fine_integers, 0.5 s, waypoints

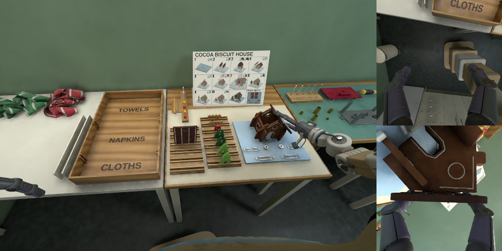R 488 -581 108, 93 15 -33, 14 70 70, 98, tips 0 -59 146, 0 56 147. L 292 328 313, 1 0 -100, 0 -100 0, 121, tips 0 69 146, 0 -69 147. Base. Camera 90 -21 674, 63 -17 -76, -26 -97 0
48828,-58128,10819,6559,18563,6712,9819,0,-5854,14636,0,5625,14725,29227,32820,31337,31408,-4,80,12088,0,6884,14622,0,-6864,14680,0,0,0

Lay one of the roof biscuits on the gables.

48749,-58457,11158,6548,18551,6707,8335,0,-4334,14768,0,3123,14695,29238,32807,31337,31408,-4,87,12021,0,6865,14623,0,-6799,14627,-14,12,-1
